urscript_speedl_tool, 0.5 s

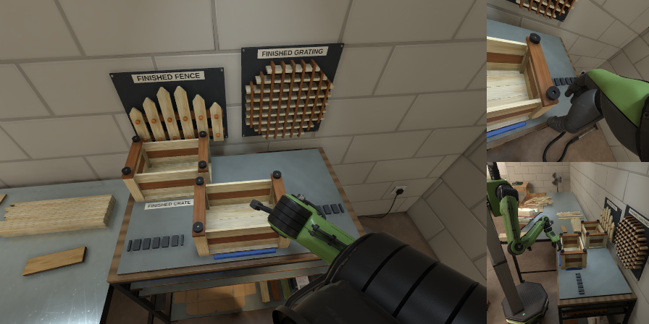R 140 609 311, -2 100 -7, 63 7 77, 50, tips 34 23 125, 25 91 125, 6 85 127, -10 39 70. Base. Head -35 47. Camera 1685, 0 73 68, 100 0 0

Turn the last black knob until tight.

speedl(in_tool([0.001, 0.001, 0.000, 0.00, 0.00, 0.01]), a=5)
rq_move(182)
set_thumb([0.010, 0.117, -0.083])
set_index([0.001, 0.063, -0.044])
set_middle([-0.004, 0.101, -0.039])
set_ring([-0.015, 0.201, 0.042])
set_base([0.000, 0.000, 0.000])
set_head([0.00, 0.00])
